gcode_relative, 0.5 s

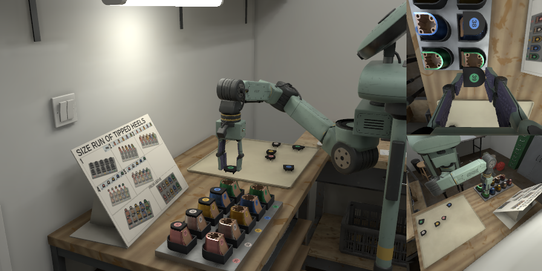R 583 187 978, 0 0 -100, 100 1 0, 45. Base. Camera 82 1337 1451, 44 -85 -29, -89 -46 -2

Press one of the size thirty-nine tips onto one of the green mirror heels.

G91 G1 X0.2 Y23.9 Z-16.7 A0.0 B0.0 C0.0 S35.3
